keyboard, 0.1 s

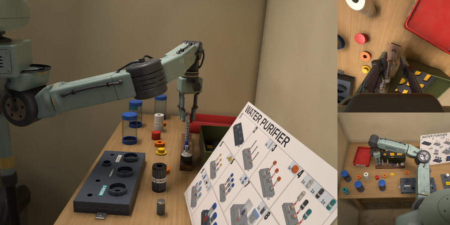R 86 354 1144, 0 100 0, 96 0 29, 32. Base. Camera 459, 1 29 96, 100 -4 0

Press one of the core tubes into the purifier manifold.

> f4
